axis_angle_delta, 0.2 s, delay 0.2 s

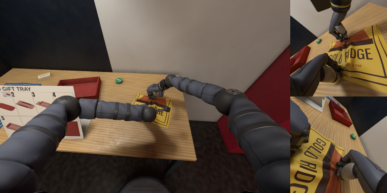R 657 -49 817, 0 0 -100, 46 89 0, 0, tips 15 37 126, 21 52 126, 3 51 126, -13 47 122, -28 49 109. L 506 -1 817, 0 0 -100, -96 -27 0, 0, tips 16 -40 125, 23 -53 127, 4 -53 126, -13 -47 122, -28 -49 109. Base. Head 0 49. Camera 127 0 1441, 66 0 -75, 0 -100 0

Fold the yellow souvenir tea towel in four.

right position: 0.2 0.0 2.6; rotation: 0.25 -0.85 -0.46 0.1; thumb: 0.3 3.4 -1.6; index: -0.2 -1.7 -0.8; middle: 0.1 -1.0 -0.6; ring: 0.0 0.1 0.0; little: 0.0 0.1 0.0
left position: -0.2 0.0 2.5; rotation: 0.01 0.98 -0.22 0.4; thumb: 0.3 -3.3 -1.6; index: -0.5 2.0 -0.9; middle: 0.1 1.0 -0.5; ring: 0.0 0.0 0.0; little: 0.0 0.0 0.0
base: 0.0 0.0 0.0
head: 0.0 0.2
